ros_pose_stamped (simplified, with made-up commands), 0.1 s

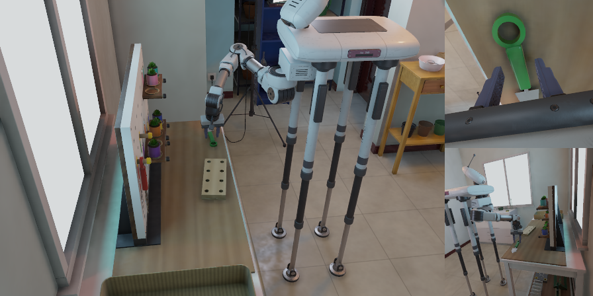R 560 -61 43, 2 -23 -97, 99 10 0, 46. Base. Camera 669 1679 1116, -8 -83 -55, -100 9 0
pose: {position: {x: 0.5601, y: -0.0608, z: 0.0433}, orientation: {x: 0.664, y: 0.738, z: -0.077, w: 0.085}}
gripper: {position: 0.0463}
base: {forward: 0.0000, left: 0.0000, turn_left: 0.000}

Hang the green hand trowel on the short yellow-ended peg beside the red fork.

pose: {position: {x: 0.5601, y: -0.0608, z: 0.0283}, orientation: {x: 0.664, y: 0.738, z: -0.077, w: 0.085}}
gripper: {position: 0.0063}
base: {forward: 0.0000, left: 0.0001, turn_left: 0.000}
